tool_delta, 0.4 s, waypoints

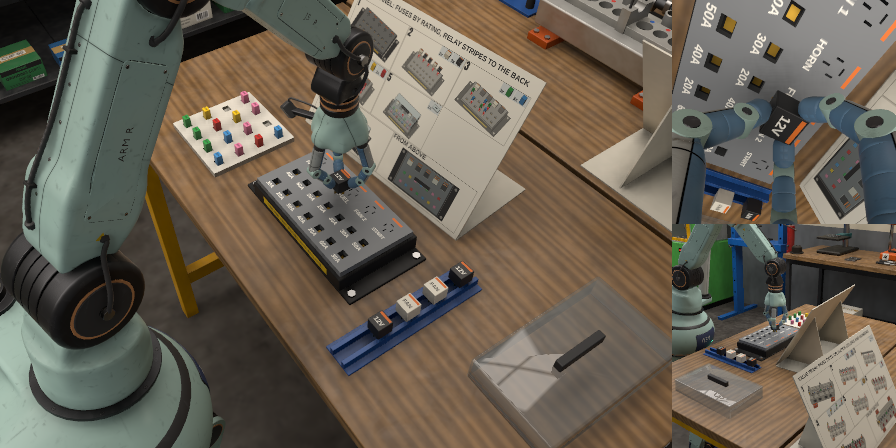R 5 763 768, 1 100 0, 82 0 57, 26, tips 0 -19 146, 18 10 146, -20 11 146. Base. Camera 861, 0 76 66, 100 0 0

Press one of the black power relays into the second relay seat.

R544527507500501500485t500513494i481490489m518490490
